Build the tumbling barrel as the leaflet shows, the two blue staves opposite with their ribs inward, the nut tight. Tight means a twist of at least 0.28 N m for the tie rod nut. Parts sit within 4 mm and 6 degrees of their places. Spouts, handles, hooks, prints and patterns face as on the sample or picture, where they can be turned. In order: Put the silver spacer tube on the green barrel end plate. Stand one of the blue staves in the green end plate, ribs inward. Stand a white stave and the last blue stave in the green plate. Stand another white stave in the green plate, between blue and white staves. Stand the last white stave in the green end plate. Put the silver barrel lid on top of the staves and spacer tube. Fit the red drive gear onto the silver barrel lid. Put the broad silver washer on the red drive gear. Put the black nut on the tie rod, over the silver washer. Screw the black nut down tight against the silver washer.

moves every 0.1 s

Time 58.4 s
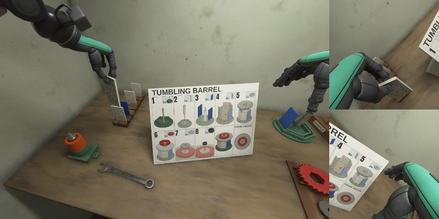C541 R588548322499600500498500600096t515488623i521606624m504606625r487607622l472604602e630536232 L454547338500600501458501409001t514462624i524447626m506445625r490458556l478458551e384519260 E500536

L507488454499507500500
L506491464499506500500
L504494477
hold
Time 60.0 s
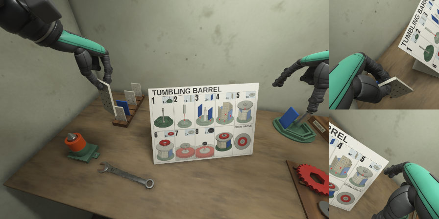C541 R588548322499600500498500600096t515488623i523606624m506606625r490540568l478538562e630536232 L456543324500600500452500412001t514462624i523447626m506445625r490457556l478458551e380520253 E500536

Rr500500498l500501497 B499502503
B496505513
B492511527
B487516540
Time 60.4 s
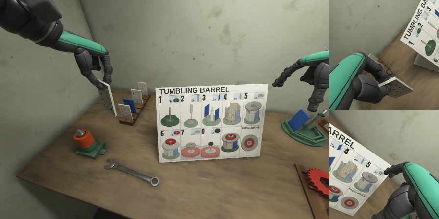C541 R588548322498600500498500600096t515488623i523606624m506606625r490540566l478539560e630536230 L456543324500600500452500413001t514462624i523447626m506445625r490457556l478458551e380520255 E500536

B483521551
B480525561
B478528568
B477529572
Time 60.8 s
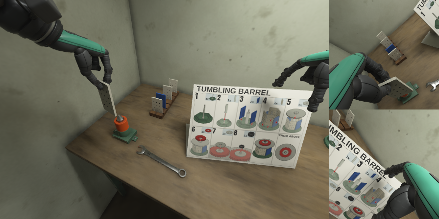C541 R588548322499600500498500600096t515488623i523606624m506606625r490540566l478539560e632536229 L456543324500600500452500412001t514462624i523447626m506445625r490457556l478458551e383520258 E500536

B476529574
B477528572
B478526567
B481524560
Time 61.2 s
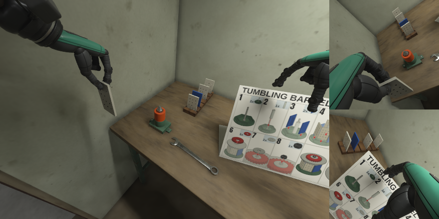C541 R588548322499600500498500600096t515488623i523606624m506606625r490540566l478539560e632536230 L456543324500600500452500412001t514462624i523447626m506445625r490457556l478458551e383520257 E500536

B484520551
B488516539
B492510526
B496505512
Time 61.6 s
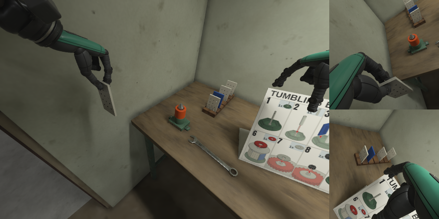C541 R588548322499600500498500600096t515488623i523606624m506606625r490540566l478539560e630536232 L456543324501600500452500413001t514462624i523447626m506445625r490457556l478458551e381520254 E500536

hold
hold
hold
hold
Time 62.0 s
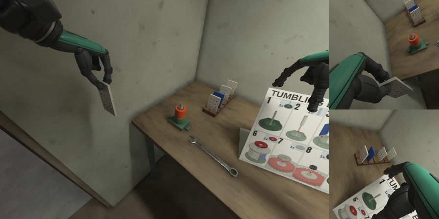C541 R588548322499600500498500600096t515488623i523606624m506606625r490540566l478539560e629536232 L456543324500600500452500413001t514462624i523447626m506445625r490457556l478458551e380520253 E500536

hold
Lt503486496i498510496
hold
hold
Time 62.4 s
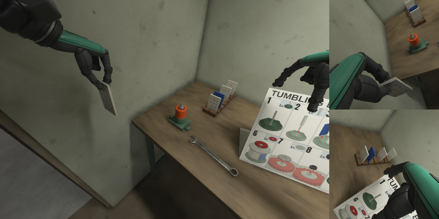C541 R588548322499600500498500600096t515488623i523606624m506606625r490540566l478539560e630536232 L456543324500600500452500413001t514462625i523447626m506445625r490457556l478458551e380520253 E500536

hold
R491500507500505500500t500502500i501495501m500498500
R481500514500511500500t500507501i501490501m500493500
R475501522500515500500t500512501i500486501m500488500
